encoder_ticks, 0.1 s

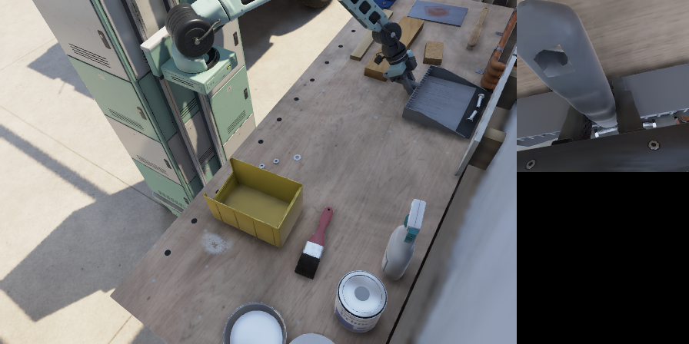R joints -60 74 -30 71 5 17 51, 795 301 911, 56 0 -83, 0 100 0, 22. Torso joints 816. Camera 995 -774 1824, -41 44 -80, 82 56 -11
1369,2887,1702,2856,2110,2238,2628,22,816

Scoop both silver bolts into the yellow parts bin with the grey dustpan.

1277,2890,1614,2942,2126,2164,2693,0,816
